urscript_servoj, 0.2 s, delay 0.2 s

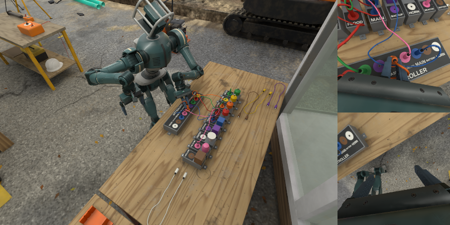R joints 135 75 -114 96 -77 108 -159, 399 -442 235, 0 0 -100, 0 -100 0, 110. L joints 55 -3 -63 96 18 -99 56, 493 -100 81, 61 -13 -78, -24 -97 -2, 14. Torso joints 370. Base. Camera 1105 -741 988, -53 41 -74, 65 76 -4
servoj([2.3502, 1.3083, -1.9983, 1.6732, -1.3436, 1.8776, -2.7837]) # right
rq_move(0) # right
servoj([0.9686, -0.0553, -1.1024, 1.6706, 0.3094, -1.7326, 0.9691]) # left
rq_move(224) # left
set_torso([0.370])
set_base([0.000, 0.000, 0.0000])

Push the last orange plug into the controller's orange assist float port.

servoj([0.9517, -0.0503, -1.1153, 1.6610, 0.2958, -1.7079, 0.9729]) # left
rq_move(255) # left
set_base([0.000, 0.000, 0.0001])
